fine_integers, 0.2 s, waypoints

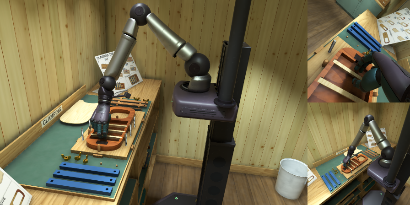R 450 172 64, 1 -1 -100, -2 100 -1, 23, tips 15 28 125, 24 65 125, 6 67 125, -10 41 65, -22 39 60. Base. Camera 125 1067 647, 11 -91 -41, -99 -14 5
44959,17204,6354,-345,31299,-224,2282,1500,2806,12452,2398,6525,12550,614,6653,12492,-1021,4092,6526,-2166,3890,5967,0,0,0

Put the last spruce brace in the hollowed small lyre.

45600,16858,8591,-485,31266,-776,2335,1519,2815,12454,2396,6532,12548,612,6716,12508,-1026,4064,6539,-2136,3895,5972,-70,-3,3
